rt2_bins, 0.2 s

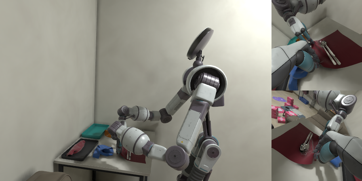R 578 -20 67, 0 1 -100, -11 99 1, 0, tips 22 53 151, 30 70 153, 6 69 153. L 568 131 48, 1 -3 -100, -15 99 -3, 0, tips 20 -53 151, 30 -70 154, 6 -65 152. Base. Camera 266 1400 704, 16 -98 -14, -98 -17 6

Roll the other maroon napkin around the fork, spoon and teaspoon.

0 129 129 128 128 128 128 255 128 128 128 128 128 128 128 128 128 128 128 128 128 128 128 255 128 128 128 128 128 128 128 128 128 128 128 128
